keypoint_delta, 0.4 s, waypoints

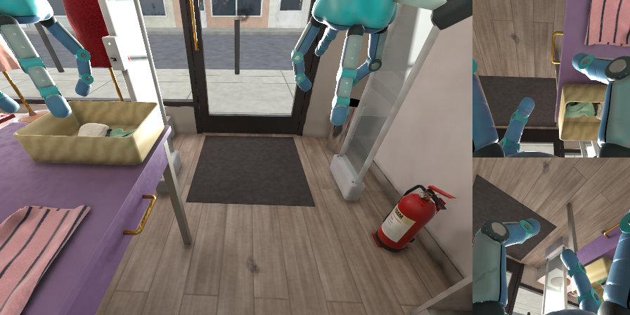R 126 98 293, -5 99 16, -98 -7 16, 34, tips 0 -24 123, 94 0 111, 0 24 123, -96 0 108. L -236 94 249, -1 100 1, -70 -1 -71, 58, tips 0 36 123, 96 0 108, 0 -36 123, -96 0 109. Base. Head -15 38. Camera 1197, 0 62 79, 100 0 0

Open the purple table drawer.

R496498497505501500496501501t500500500i504500497m500500500r499500500 L495500496498501498504500504t500500500i500500500m500499500r501500500 B492491605
